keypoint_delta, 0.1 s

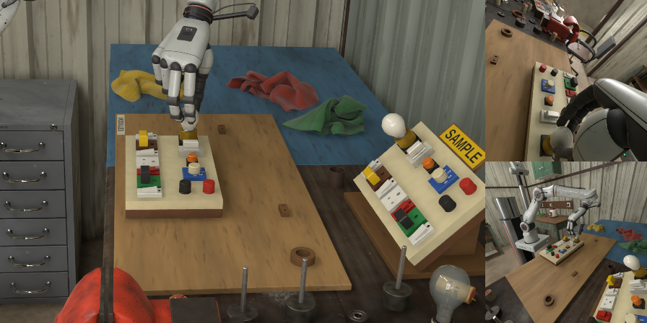R -77 627 1645, 1 100 -1, -34 -1 -94, 34, tips 20 38 176, 34 92 178, 9 95 178, -15 61 79, -31 59 72. Base. Camera 755, 2 41 91, 100 -6 0

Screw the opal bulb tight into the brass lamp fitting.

R499503500494499488503499516t506512498i499495499m500492498r500500499l501500501 B500500500
